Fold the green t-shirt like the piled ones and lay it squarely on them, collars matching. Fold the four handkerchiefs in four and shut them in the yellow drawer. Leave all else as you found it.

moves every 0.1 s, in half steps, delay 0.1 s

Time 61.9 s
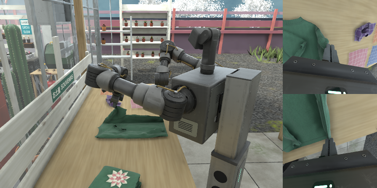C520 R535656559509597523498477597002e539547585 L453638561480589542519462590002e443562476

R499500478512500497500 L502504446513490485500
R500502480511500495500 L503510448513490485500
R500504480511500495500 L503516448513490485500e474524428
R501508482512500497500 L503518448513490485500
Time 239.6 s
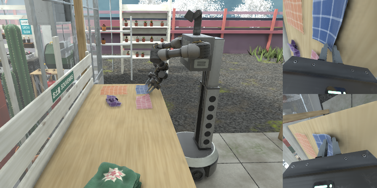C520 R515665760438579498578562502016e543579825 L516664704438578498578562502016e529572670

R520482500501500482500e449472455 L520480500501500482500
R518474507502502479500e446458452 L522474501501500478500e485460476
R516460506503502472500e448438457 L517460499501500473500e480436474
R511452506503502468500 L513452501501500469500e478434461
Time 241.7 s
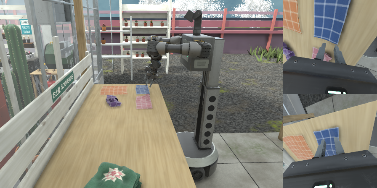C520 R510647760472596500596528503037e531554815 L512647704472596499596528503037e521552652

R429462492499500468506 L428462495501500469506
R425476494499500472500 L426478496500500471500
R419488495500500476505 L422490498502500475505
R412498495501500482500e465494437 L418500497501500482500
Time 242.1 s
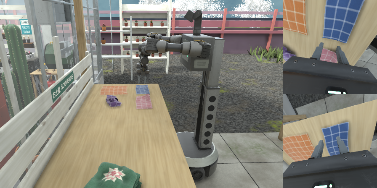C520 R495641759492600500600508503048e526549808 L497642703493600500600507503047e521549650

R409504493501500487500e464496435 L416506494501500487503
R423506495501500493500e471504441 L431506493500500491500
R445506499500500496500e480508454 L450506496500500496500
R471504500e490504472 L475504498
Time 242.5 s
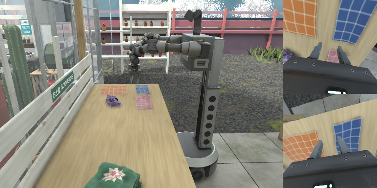C520 R479643757500600500600500504048e520550795 L482643701501600500600499503050e524553660

R489500500500502500503 L491498500
hold
L500500500
hold
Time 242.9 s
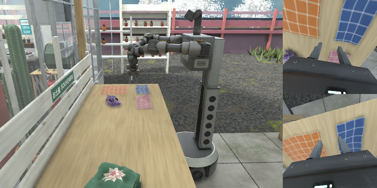C520 R478643757500600500600500503051e520549794 L481643701500600500600500503050e524553662

hold
hold
R502498499
hold
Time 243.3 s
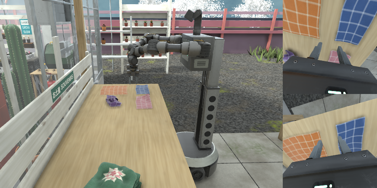C520 R478643757500600500600500503051e520549794 L481643701500600500600500503050e524553662

hold
B501500500
B507500499
B519500496
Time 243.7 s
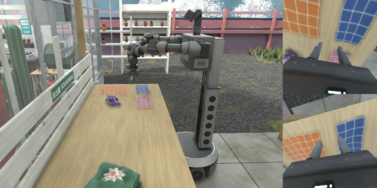C520 R477642757500600500600500503051e519549794 L481643701500600500600500503050e523553662

B533500494
B545500492
B553499490
B557499488
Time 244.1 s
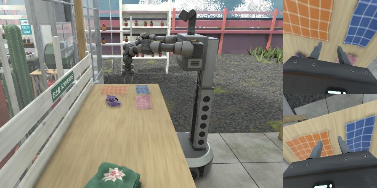C520 R460642760500600500600500500051e503549796 L462643704500600500600500500050e504553664

B556499490
B552500492
B546500492
B536500493
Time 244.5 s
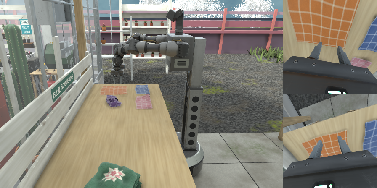C520 R439643764500600500600500498051e483549799 L440643708500600500600500498050e481553667

B524500495
B511500498
hold
hold
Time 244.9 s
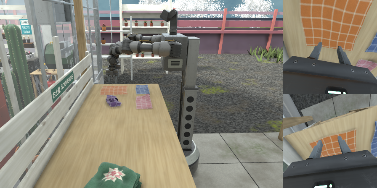C520 R433643766501600500600499496051e478549800 L433643710501600500600499497050e474553668

hold
hold
hold
hold
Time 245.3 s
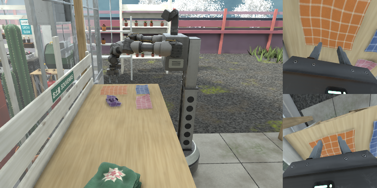C520 R433643766500600500600500497051e478549800 L433643710500600500600500497050e474553668

hold
hold
hold
hold
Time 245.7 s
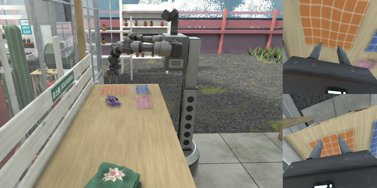C520 R434642766500600500600500497051e478549800 L434643710500600500600500497050e474553668

R498506490500498500500 L500506491500498500500
R497512479 L504512479500496500500
R495520465500494500500 L504520465500494500500
R494528457500492500500 L505528458500494500500
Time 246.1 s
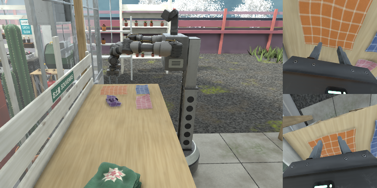C520 R433645762500600500600500499051e476551797 L434645706500600500600500499050e472554663

R495538459500492500500 L504536459500492500500
R495544469500492500500 L503542468500492500500
R499552483500494500500 L503548483500494500500
R500554496 L502554495
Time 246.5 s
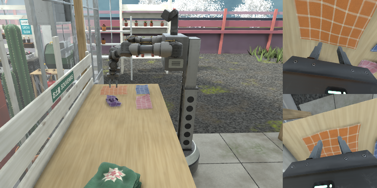C520 R432654756501600500600499504051e474557790 L435654700500600500600500504050e470559657

R500556500 L500556500
R498554501 L500554500
R499544498 L500544500
R502532499501498502500 L502534499
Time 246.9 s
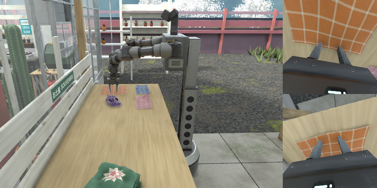C520 R432665756501600500600499504051e474565788 L435665699500600500600500505050e472567659

R502516499 L501516502
hold
L500500500
hold
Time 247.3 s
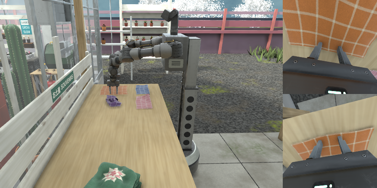C520 R432667755500600500600500505051e474566787 L435667700500600500600500504050e473568660

hold
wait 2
R501500502
hold
hold
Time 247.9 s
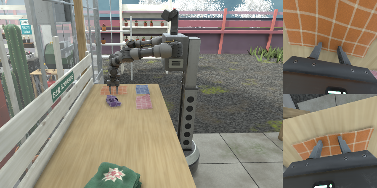C520 R432667756500600500600500505051e474566788 L435667700500600500600500504050e473568660

hold
R500500500
R500504500 L500502500
R500506500 L500506500
R500506500 L502508499
R500508500500500500497 L500508500
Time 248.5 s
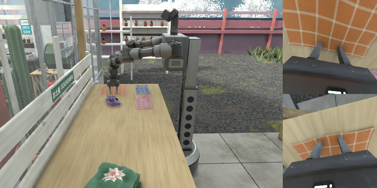C520 R432667756500600500600500505051e474567787 L435667700500600500600500504050e473569661

hold
hold
R500508500500500500496
R500508500500500500509 L500506500
hold
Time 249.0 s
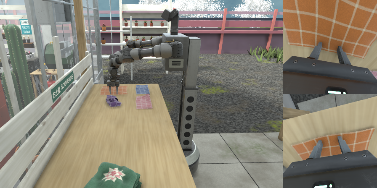C520 R432667756500600500600500505050e474567787 L435667700500600500600500504050e473569661

hold
hold
R500506500500500500494 L500508500500498500493
hold
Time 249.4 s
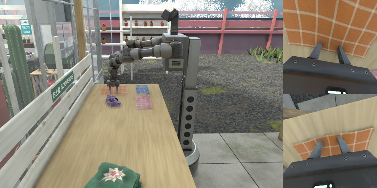C520 R432667756500600500600500505046e474567787 L435667700500600500600500505050e473569661

R500508500
R500508500500500500497 L499506498
hold
hold
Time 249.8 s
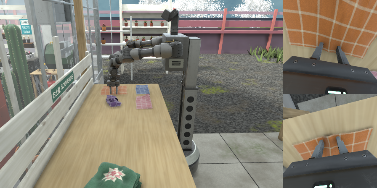C520 R432667756500600501600500505041e474567787 L435667700500600500600500505043e473569661

hold
L499508498
hold
R500508500498500501503
hold
L497506499
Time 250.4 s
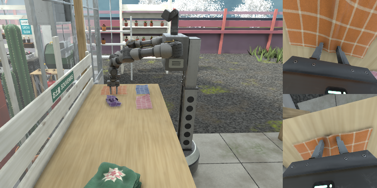C520 R432667756499600500600501505044e474567788 L435667700500600500600500505043e473569660

R501508502500500500497
L499508498
hold
R498508501500500500490 L499506498
R498508501
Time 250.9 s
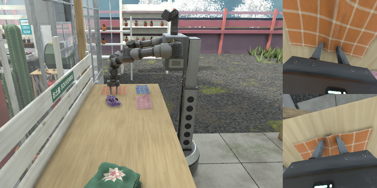C520 R432667756500600500600500505035e474567787 L435667700500600500600500505043e473569660

R498508501500500500509
L497508499
hold
hold
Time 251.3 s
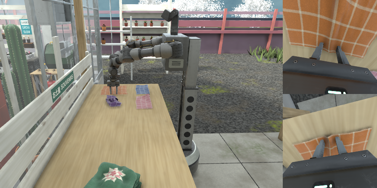C520 R432667756500600500600500505042e474567787 L435667700500600500600500505043e473569661

hold
L499506498
hold
hold
L499508498
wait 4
R500510500 L497506499
hold
R500508500 L499508498
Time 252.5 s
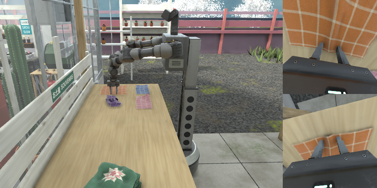C520 R432667756500600500600500505042e474567787 L435667700500600500600500505043e473569661

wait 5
L497506499
hold
L499508498
hold
hold
hold
hold
R500510500 L499506498
hold
R500508500 L497508499
hold
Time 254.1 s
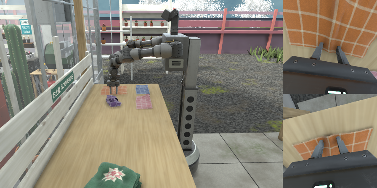C520 R432667756500600500600500505042e474567787 L435667700500600500600500505043e473569661

hold
R500508500500502500494 L499508498500500500493
hold
L497506499
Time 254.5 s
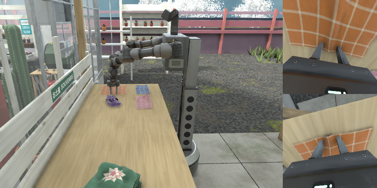C520 R432667756500600500600500504037e474567787 L435667700500600500600500505043e473569660

R500510500500500500497 L497506499500500500504
hold
R500508500 L499508498500500500497
hold
hold
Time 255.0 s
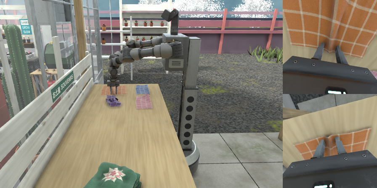C520 R432667756500600500600500504034e474567787 L435667700500600500600500505037e473569660

hold
R500508500500500500503
R500508500500500500495 L499506498500500500495
hold
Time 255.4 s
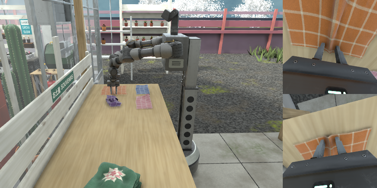C520 R432667756500600500600500504037e474567787 L435667700500600500600500505030e473569660

L498508501500500500497
hold
hold
hold
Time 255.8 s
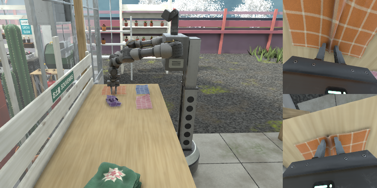C520 R432667756500600500600500504029e474567787 L435667700500600500600500505027e473569660

R498510501500500500493 L498506501500500500496
hold
R501508502 L499508498500500500497
hold
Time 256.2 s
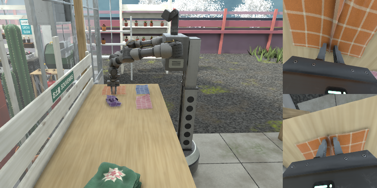C520 R432667756500600500600500504022e474567787 L435667700500600500600500505020e473569660

R499508503499500498493 L497508499500500500495
hold
R500510500500500500500 L500506500500500500497
hold
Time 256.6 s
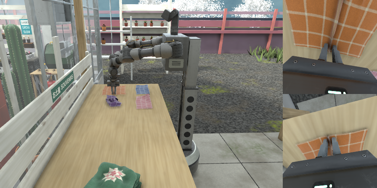C520 R432667756500600500600500504015e474567787 L435667700500600500600500505013e473569660

L498508501
R500508500
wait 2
L498508501500500500503
hold
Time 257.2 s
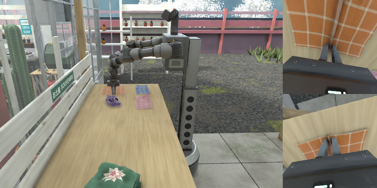C520 R432667756500600500600500504015e474567787 L435667700500600500600500505013e473569660

hold
L500506500500500500497
hold
L499508498500500500492
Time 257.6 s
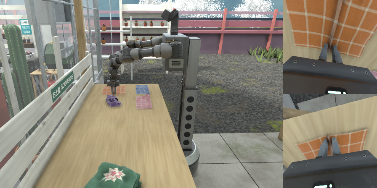C520 R432667756500600500600500504015e474567787 L435667700500600500600500505013e473569660

hold
L497508499500500500509
L497506499
R500510500
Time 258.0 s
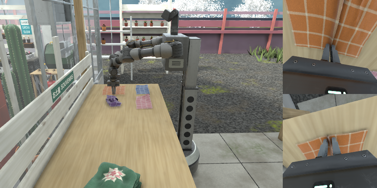C520 R432667756500600500600500504015e474567787 L435667700500600500600500505015e473569660

hold
R500508500 L500508500
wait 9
L500506500
hold
L500508500
hold
hold
hold
hold
hold
hold
hold
L500506500
hold
L500508500
hold
hold
hold
hold
hold
hold
hold
hold
R500510500500500500492 L500506500502500499493
R500508500500500500492 L500508500502500499493
R500508500500500500493 L500508500499500498493
